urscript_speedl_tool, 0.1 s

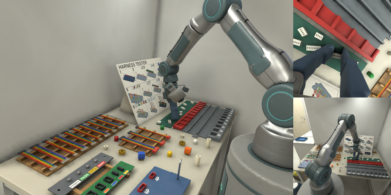R 181 446 1076, 22 96 -14, -17 -10 -98, 24. Base. Camera 466, 3 31 95, 100 -8 0

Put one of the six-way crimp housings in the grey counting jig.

speedl(in_tool([0.018, 0.007, -0.076, 0.00, 0.00, 0.00]), a=5)
rq_move(204)
set_base([0.000, 0.000, 0.00])
